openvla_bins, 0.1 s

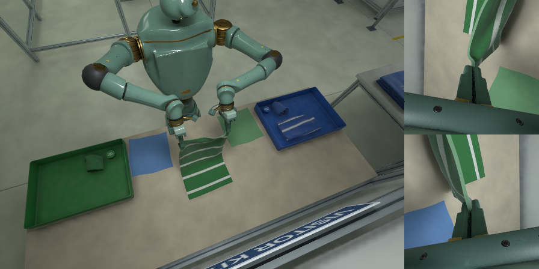R -98 48 891, 13 82 56, 31 50 -81, 3. L 132 -25 927, 14 81 57, -31 -51 80, 2. Base. Camera 1094, 4 -46 -89

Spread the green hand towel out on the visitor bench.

125 123 138 131 127 129 6 124 123 138 131 127 129 0 128 128 128
